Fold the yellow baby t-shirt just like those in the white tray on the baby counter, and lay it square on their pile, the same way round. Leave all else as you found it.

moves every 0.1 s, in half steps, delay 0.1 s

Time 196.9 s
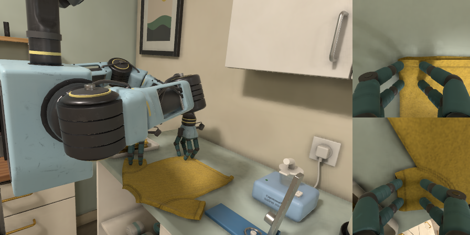C514 R469596455500600500507500400028t519478631i519522631m481522631r481478631e506520392 L518596475500600500562500421024t519520631i519480631m481480631r481520631e445517474

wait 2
R500500498
L498500498
R498502498 L498502498
R498502498 L498504498
R498504498 L498506496
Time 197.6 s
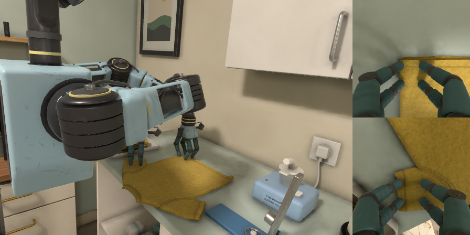C514 R469597456500600500507500400028t519478631i519522631m481522631r481478631e506521392 L518597475501600500562500421024t519520631i519480631m481480631r481520631e445517475

L498506496
L498506496
R500502498 L498506498
hold
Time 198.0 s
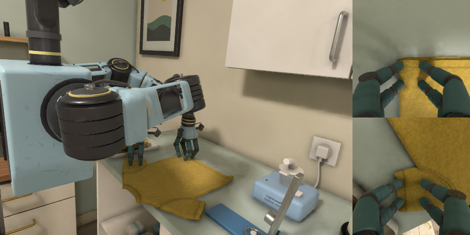C514 R469597456501600500507500400028t519478631i519522631m481522631r481478631e506521392 L518597475501600500562500421024t519520631i519480631m481480631r481519631e445517475

hold
R500502498t500501500
Rt500505498i500493498m500493498r500507498 Lr500501501
R500502496t500510497i500487496m500486496r500513496 L498504498
R500504496t500512496i500483494m500483494r500517494
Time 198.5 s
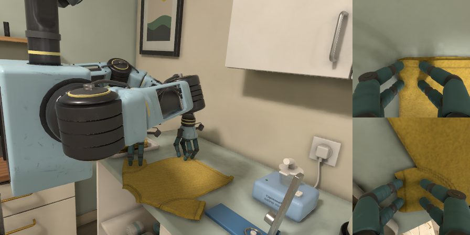C514 R469597455501600500507500400026t519479631i519521631m481521631r481479631e506521392 L518597475501600500562500421024t519520631i519480631m481480631r481519631e445517475

Rt500508498i500488496m500488496r500512496 Lr500502501
Rt500503500i500496500m500496500r500504500
Rt500499502i500502502m500501502r500499502
R500502498i500503502m500502502r500498502
Ri500503502m500502502r500497502
